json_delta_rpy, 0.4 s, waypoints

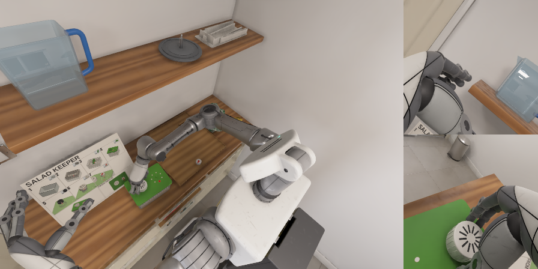R 487 175 130, 3 0 -100, -41 91 -1, 69, tips 12 8 134, 26 93 136, 6 93 135, -11 44 71. L 362 410 635, 77 -62 -15, -64 -73 -24, 104, tips 9 10 133, 25 -112 135, 6 -113 135, -11 -113 131. Base. Camera 91 331 1083, 35 -52 -78, -70 -70 15

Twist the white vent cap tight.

{"right": {"position": {"x": -1.9, "y": 3.2, "z": 2.3}, "rotation": {"roll": 0.1, "pitch": 1.0, "yaw": 48.6}, "thumb": {"thumb_x": 0.1, "thumb_y": 0.7, "thumb_z": 0.0}, "index": {"index_x": 0.0, "index_y": 0.6, "index_z": 0.0}, "middle": {"middle_x": 0.0, "middle_y": 0.1, "middle_z": 0.0}, "ring": {"ring_x": 0.0, "ring_y": 0.0, "ring_z": 0.1}}, "left": {"position": {"x": -0.3, "y": 0.7, "z": -0.2}, "rotation": {"roll": 0.1, "pitch": -0.1, "yaw": -0.1}}, "base": {"forward": -0.1, "left": -0.1, "turn_left": 0.0}}
